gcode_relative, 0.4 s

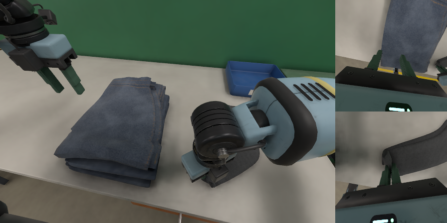R 382 -61 839, 7 -11 -99, 56 -82 13, 5. L 462 313 1019, 8 -2 -100, 3 -100 2, 50. Base. Head 10 45. Camera 221 14 1223, 70 12 -71, 17 -98 0

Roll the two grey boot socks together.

T1 G91 G1 X3.3 Y-3.8 Z10.4 A5.5 B3.5 C0.1 S5.8
